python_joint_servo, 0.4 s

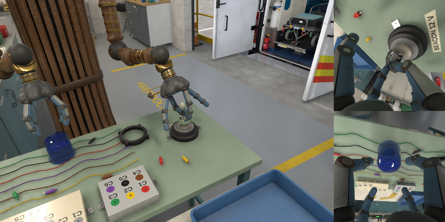R joints -32 -27 22 138 4 -92 -29, 431 -240 159, 36 -1 -93, 67 69 25, 124, tips 0 -72 179, 72 0 179, 0 72 179, -72 0 179. L joints 53 0 -53 106 -1 -71 4, 690 246 108, 56 2 -83, -82 -7 -56, 0, tips 0 9 178, 116 0 177, 0 -11 179, -128 0 172. Torso joints 593. Camera 1331 -292 667, -70 48 -53, 60 80 -7
right.servo_j([-0.567, -0.472, 0.384, 2.408, 0.075, -1.610, -0.498])
right.gripper.move(0.124)
right.move_thumb(0.000, -0.072, 0.179)
right.move_index(0.072, 0.000, 0.179)
right.move_middle(0.000, 0.072, 0.179)
right.move_ring(-0.072, 0.000, 0.179)
left.servo_j([0.929, -0.007, -0.926, 1.844, -0.026, -1.238, 0.068])
left.gripper.move(0.000)
left.move_thumb(0.000, 0.009, 0.178)
left.move_index(0.116, 0.000, 0.177)
left.move_middle(0.000, -0.011, 0.179)
left.move_ring(-0.128, 0.000, 0.172)
torso.move(0.593)

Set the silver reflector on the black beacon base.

left.servo_j([0.929, -0.007, -0.926, 1.843, -0.026, -1.237, 0.068])
left.gripper.move(0.010)
left.move_thumb(0.000, 0.014, 0.178)
left.move_index(0.133, 0.000, 0.168)
left.move_middle(0.000, -0.015, 0.178)
left.move_ring(-0.138, 0.000, 0.165)
